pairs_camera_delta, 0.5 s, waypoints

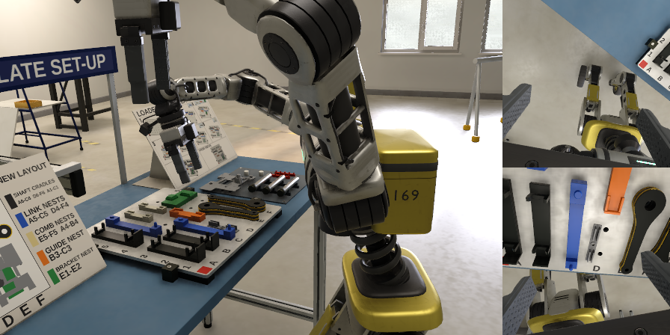R -150 9 1141, 31 92 23, 13 -28 95, 110. L -139 -113 646, 4 95 32, 6 -32 95, 110. Base. Camera 1403, -4 -95 -31

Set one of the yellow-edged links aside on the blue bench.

R: position x=+84 y=+63 z=+108 rotation rx=+7.4 ry=+12.2 rz=+20.0 | L: position x=+0 y=+0 z=+0
